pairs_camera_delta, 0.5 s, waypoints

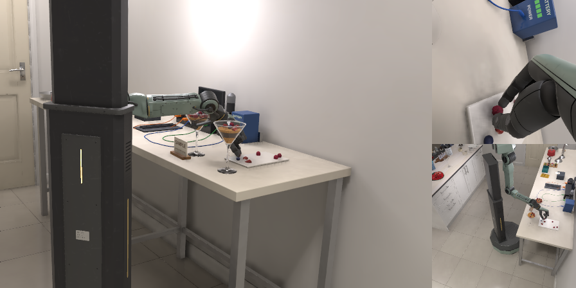R 89 30 1843, 44 89 8, 27 -22 94, 3, tips 19 40 149, 21 72 150, 8 53 88, -13 48 78. Base. Camera 478, 5 -97 -23

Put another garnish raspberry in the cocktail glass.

position x=+1 y=-24 z=-6 grip=-2 thumb thumb_x=+0 thumb_y=+2 thumb_z=+0 index index_x=+0 index_y=-1 index_z=+0 middle middle_x=+0 middle_y=-1 middle_z=-1 ring ring_x=+0 ring_y=+0 ring_z=-1 | base forward=+0 left=+0 turn_left=+0.0
